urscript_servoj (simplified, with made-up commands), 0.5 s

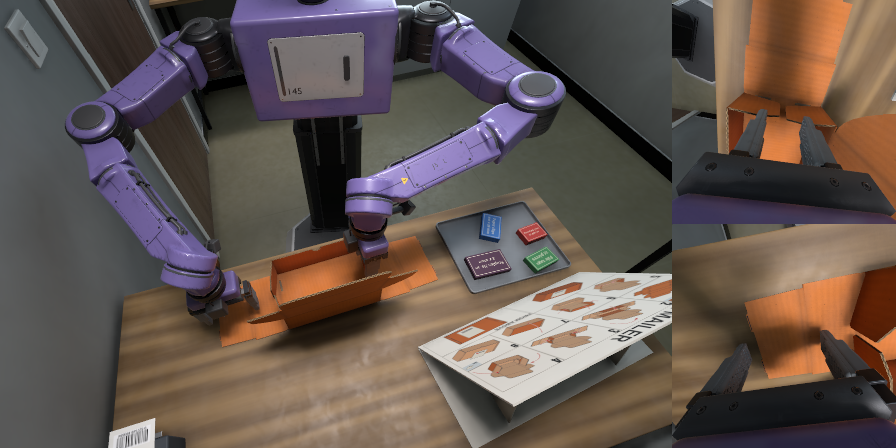R joints 84 43 81 84 -65 -89 53, 555 -220 869, -1 4 -100, -26 96 4, 94. L joints 89 33 81 101 -64 -96 24, 477 81 918, 1 0 -100, 96 27 1, 46. Torso joints 776. Base. Camera 839 37 1579, -57 -2 -82, 3 100 -5
right: servoj([1.4575, 0.7505, 1.4058, 1.4689, -1.1300, -1.5588, 0.9184])
right: rq_move(0)
left: servoj([1.5520, 0.5691, 1.4109, 1.7642, -1.1191, -1.6841, 0.4133])
left: rq_move(132)
set_torso([0.776])
set_base([0.000, 0.000, 0.0000])

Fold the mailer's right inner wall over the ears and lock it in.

right: servoj([1.4409, 0.7161, 1.3849, 1.4525, -1.1533, -1.5189, 0.9226])
left: servoj([1.5356, 0.5651, 1.4065, 1.7504, -1.1259, -1.6731, 0.3995])
left: rq_move(129)
set_torso([0.775])
set_base([0.000, 0.000, 0.0001])
